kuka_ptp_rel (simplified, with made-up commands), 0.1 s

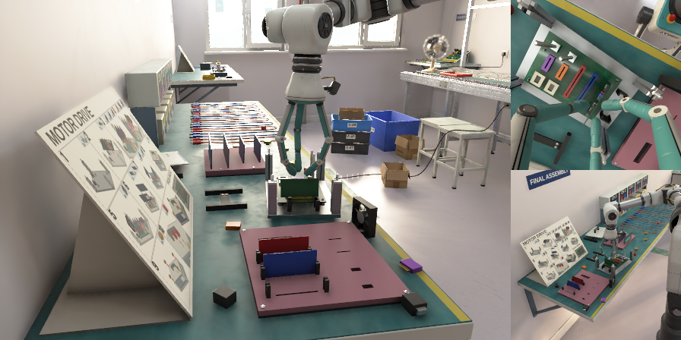R joints 69 72 -81 105 -100 78 135, 454 -337 87, 5 2 -100, 21 98 3, 21, tips 0 -18 199, 14 8 199, -14 8 199. Torso joints 421. Base. Camera 762 423 361, -25 -91 -32, -96 27 -1

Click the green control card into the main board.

PTP_REL {A1 -1.17, A2 1.30, A3 0.31, A4 -1.14, A5 3.31, A6 -2.26, A7 -2.67}
GRIP(25.9)
